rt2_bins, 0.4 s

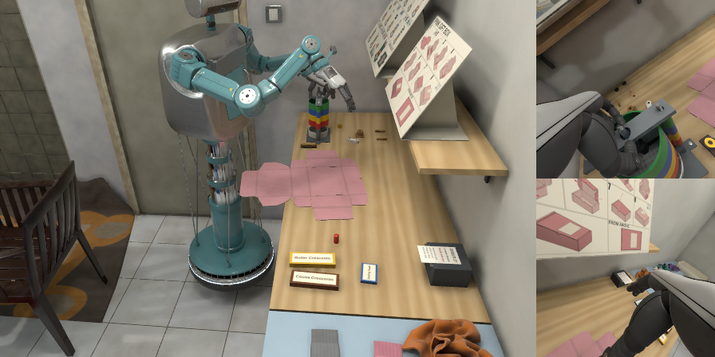R 612 -133 406, 22 21 -95, 72 -70 2, 96, tips 15 -17 120, 21 110 123, 4 111 122. L 378 378 193, 3 -14 -99, -96 -28 1, 15, tips 16 -26 107, 18 -66 108, 6 -45 62. Base. Camera 935 -1541 988, -35 78 -53, 92 38 -5

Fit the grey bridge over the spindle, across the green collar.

0 128 128 128 128 128 128 0 128 128 128 128 128 128 128 128 128 128 128 123 128 128 128 255 128 128 128 128 128 128 128 128 128 128 128 128
